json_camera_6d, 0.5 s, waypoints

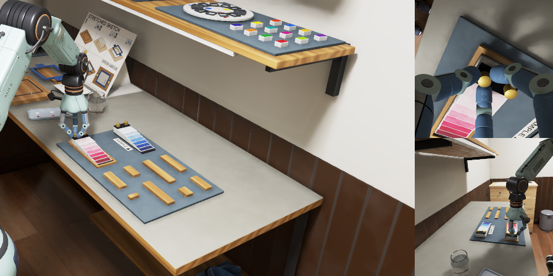R -455 -18 1691, -10 89 44, 76 -22 61, 13, tips 0 -13 147, 14 8 146, -12 7 147. Base. Camera 833, 10 -89 -44
{"arm": {"position": [-0.455, -0.018, 1.691], "rotation": [-0.643, -0.396, 0.656, 0.759, -0.217, 0.613], "gripper": 0.013, "thumb": [0.000, -0.013, 0.147], "index": [0.014, 0.008, 0.146], "middle": [-0.012, 0.007, 0.147]}, "base": [0.000, 0.000, 0.000]}

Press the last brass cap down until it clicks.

{"arm": {"position": [-0.455, -0.019, 1.691], "rotation": [-0.643, -0.396, 0.656, 0.759, -0.217, 0.613], "gripper": 0.000, "thumb": [0.000, -0.006, 0.143], "index": [0.005, 0.003, 0.142], "middle": [-0.002, 0.000, 0.141]}, "base": [0.000, 0.000, 0.000]}
